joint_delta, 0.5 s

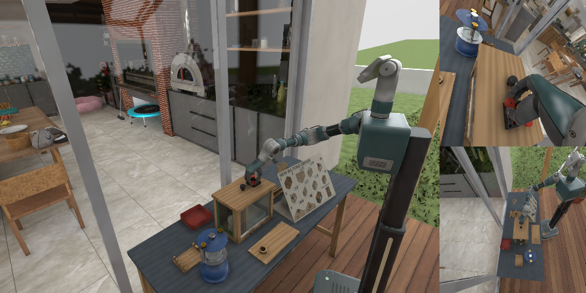R joints 58 18 -70 89 42 -65 30, 578 101 1026, 0 0 -100, 80 60 0, 16, tips 13 28 124, 24 60 125, 6 59 125, -9 41 58, -21 40 52. Torso joints 858. Base. Camera 178 1203 1803, 43 -79 -43, -89 -46 -5

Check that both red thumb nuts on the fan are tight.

R470449514516326347775484t506521493i497489496m500489495r499503498l500501499 B500500500
